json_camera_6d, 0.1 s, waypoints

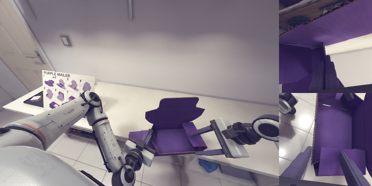R 272 243 455, -38 57 73, 3 -78 62, 70. L 61 221 535, 44 -22 87, -88 -30 37, 2. Base. Head 26 38. Camera 552, 0 -79 -62
{"right": {"position": [0.272, 0.243, 0.455], "rotation": [-0.926, -0.254, -0.280, 0.026, -0.781, 0.624], "gripper": 0.070}, "left": {"position": [0.061, 0.221, 0.535], "rotation": [-0.186, 0.928, 0.323, -0.880, -0.303, 0.365], "gripper": 0.002}, "base": [0.000, 0.000, 0.000], "head": [0.454, 0.665]}

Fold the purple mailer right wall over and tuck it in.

{"right": {"position": [0.275, 0.248, 0.460], "rotation": [-0.925, -0.251, -0.285, 0.011, -0.766, 0.642], "gripper": 0.070}, "left": {"position": [0.062, 0.223, 0.537], "rotation": [-0.183, 0.932, 0.312, -0.876, -0.298, 0.379], "gripper": 0.000}, "base": [0.000, 0.000, 0.000], "head": [0.445, 0.664]}
